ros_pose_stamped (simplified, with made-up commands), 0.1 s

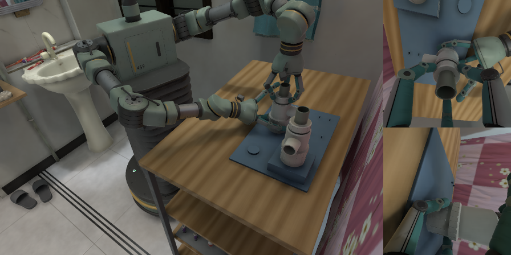R 571 275 843, 42 86 -30, 60 -1 80, 111, tips 0 -3 142, 96 55 128, -66 39 148. L 606 257 952, -1 0 -100, -47 -88 0, 48, tips 0 31 146, 28 -16 146, -28 -17 146. Base. Camera 1053 -327 1399, -69 36 -63, 53 84 -10
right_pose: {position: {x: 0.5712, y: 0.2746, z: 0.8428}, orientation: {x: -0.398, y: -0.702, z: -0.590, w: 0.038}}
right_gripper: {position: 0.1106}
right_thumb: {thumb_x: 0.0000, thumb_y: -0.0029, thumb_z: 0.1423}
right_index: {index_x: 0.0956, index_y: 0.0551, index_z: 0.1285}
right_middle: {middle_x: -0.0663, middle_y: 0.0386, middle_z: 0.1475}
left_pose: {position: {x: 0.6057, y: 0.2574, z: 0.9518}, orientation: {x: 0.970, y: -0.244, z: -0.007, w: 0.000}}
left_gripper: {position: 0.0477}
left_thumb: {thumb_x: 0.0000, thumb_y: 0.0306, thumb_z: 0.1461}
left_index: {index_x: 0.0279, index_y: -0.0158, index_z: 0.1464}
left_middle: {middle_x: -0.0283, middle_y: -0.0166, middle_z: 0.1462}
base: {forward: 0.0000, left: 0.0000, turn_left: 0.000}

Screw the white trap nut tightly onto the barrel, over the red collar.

right_pose: {position: {x: 0.5710, y: 0.2741, z: 0.8429}, orientation: {x: -0.398, y: -0.702, z: -0.590, w: 0.038}}
right_gripper: {position: 0.0958}
right_thumb: {thumb_x: 0.0000, thumb_y: 0.0032, thumb_z: 0.1385}
right_index: {index_x: 0.0968, index_y: 0.0557, index_z: 0.1268}
right_middle: {middle_x: -0.0509, middle_y: 0.0294, middle_z: 0.1515}
left_pose: {position: {x: 0.6054, y: 0.2572, z: 0.9523}, orientation: {x: 0.929, y: -0.369, z: -0.007, w: 0.000}}
left_gripper: {position: 0.0330}
left_thumb: {thumb_x: 0.0000, thumb_y: 0.0062, thumb_z: 0.1358}
left_index: {index_x: -0.0027, index_y: 0.0022, index_z: 0.1298}
left_middle: {middle_x: 0.0031, middle_y: -0.0001, middle_z: 0.1302}
